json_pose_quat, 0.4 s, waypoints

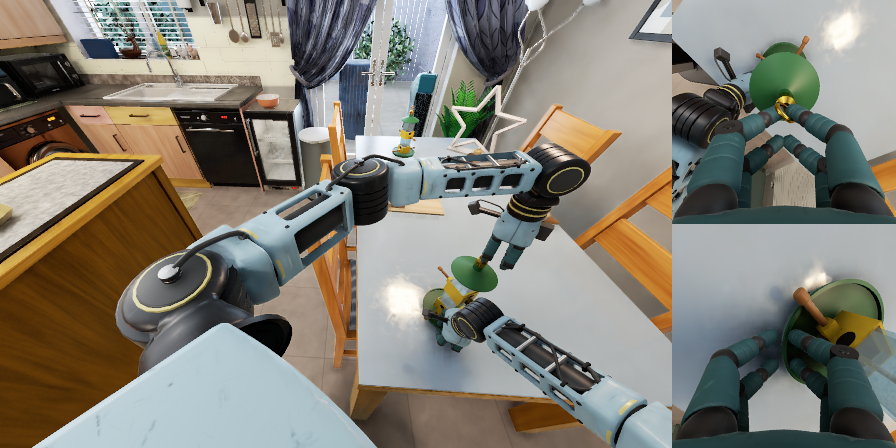R 515 47 21, 26 13 -96, 86 42 29, 10, tips 19 -14 131, 19 12 130, -19 14 131, -19 -14 131. L 582 59 283, 2 -8 -100, 99 16 1, 1, tips 20 10 130, 19 -8 130, -19 -6 130, -19 6 130. Base. Head 49 43. Camera 107 62 688, 48 55 -69, 75 -66 0
{"right": {"position": [0.515, 0.047, 0.021], "rotation": [0.077, 0.524, 0.839, 0.125], "gripper": 0.010, "thumb": [0.019, -0.014, 0.131], "index": [0.019, 0.012, 0.130], "middle": [-0.019, 0.014, 0.131], "ring": [-0.019, -0.014, 0.131]}, "left": {"position": [0.582, 0.059, 0.283], "rotation": [0.032, 0.649, 0.760, -0.022], "gripper": 0.001, "thumb": [0.020, 0.010, 0.130], "index": [0.019, -0.008, 0.130], "middle": [-0.019, -0.006, 0.130], "ring": [-0.019, 0.006, 0.130]}, "base": [0.000, 0.000, 0.000], "head": [0.850, 0.756]}

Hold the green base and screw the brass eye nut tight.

{"right": {"position": [0.515, 0.046, 0.015], "rotation": [0.072, 0.526, 0.839, 0.120], "gripper": 0.013, "thumb": [0.019, -0.014, 0.132], "index": [0.019, 0.015, 0.131], "middle": [-0.019, 0.014, 0.133]}, "left": {"position": [0.580, 0.059, 0.283], "rotation": [0.030, 0.726, 0.687, -0.025], "gripper": 0.000, "thumb": [0.018, 0.004, 0.128], "index": [0.019, 0.000, 0.127], "middle": [-0.019, 0.001, 0.126], "ring": [-0.019, -0.001, 0.126]}, "base": [0.001, 0.000, 0.000]}
